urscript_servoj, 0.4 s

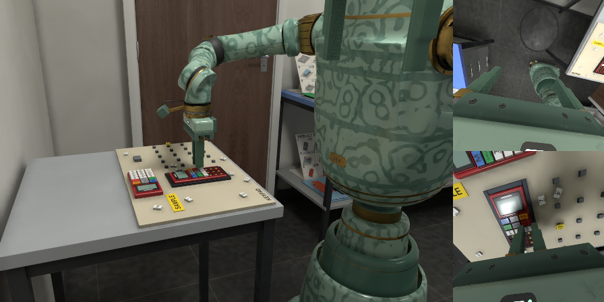R joints 87 42 -94 109 -133 98 41, 456 -174 44, 0 -1 -100, -3 -100 1, 15. L joints -4 136 22 104 164 -99 56, 432 345 349, 0 0 -100, 0 -100 0, 110. Torso joints 280. Base. Camera 720 652 372, -36 -87 -33, -93 38 2
servoj([1.5204, 0.7284, -1.6391, 1.9076, -2.3271, 1.7187, 0.7078]) # right
rq_move(220) # right
servoj([-0.0688, 2.3745, 0.3827, 1.8159, 2.8644, -1.7216, 0.9761]) # left
rq_move(0) # left
set_torso([0.280])
set_base([0.000, 0.000, 0.0000])

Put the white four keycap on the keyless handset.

servoj([1.4773, 0.8174, -1.5526, 1.7310, -2.2995, 1.7159, 0.9007]) # right
rq_move(211) # right
servoj([-0.0679, 2.3729, 0.3819, 1.8171, 2.8631, -1.7210, 0.9760]) # left
set_base([0.000, 0.000, -0.0004])
